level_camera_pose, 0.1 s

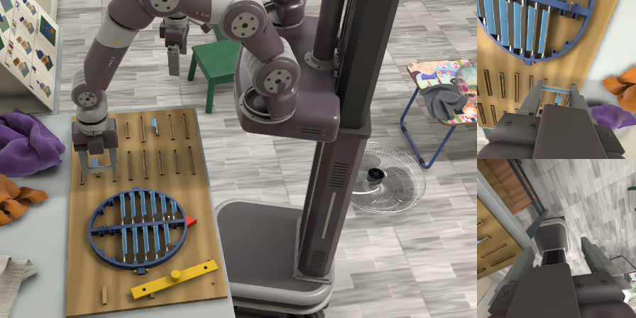R -120 984 1359, 0 100 0, 12 0 99, 94. L -270 988 941, 0 100 -2, -98 0 -20, 53. Base. Camera 1072, 4 71 70, 100 -5 0
R470746590500600500512500599094 L433747485500600498402500480053 B500500500

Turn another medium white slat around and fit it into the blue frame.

L437747471504600496422500437046
